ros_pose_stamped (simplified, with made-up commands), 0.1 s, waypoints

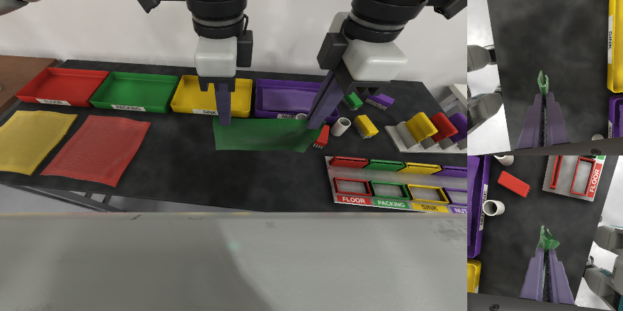R 379 -173 200, -1 0 -100, -100 4 1, 6. L 385 18 202, 0 0 -100, 100 -4 0, 5. Base. Head 0 60. Camera 137 0 466, 50 0 -87, 0 -100 0
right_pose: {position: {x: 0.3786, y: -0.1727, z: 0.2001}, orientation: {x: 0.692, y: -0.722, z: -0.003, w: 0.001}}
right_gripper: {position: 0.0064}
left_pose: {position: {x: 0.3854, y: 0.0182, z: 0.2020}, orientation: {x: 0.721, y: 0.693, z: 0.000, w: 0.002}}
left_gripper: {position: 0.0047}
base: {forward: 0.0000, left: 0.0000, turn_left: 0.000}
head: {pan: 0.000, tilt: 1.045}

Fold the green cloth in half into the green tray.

right_pose: {position: {x: 0.3784, y: -0.1714, z: 0.2012}, orientation: {x: 0.691, y: -0.723, z: -0.002, w: 0.002}}
right_gripper: {position: 0.0073}
left_pose: {position: {x: 0.3850, y: 0.0184, z: 0.2021}, orientation: {x: 0.720, y: 0.694, z: -0.001, w: -0.002}}
left_gripper: {position: 0.0000}
base: {forward: -0.0078, left: -0.0005, turn_left: 0.075}
head: {pan: -0.008, tilt: 1.042}
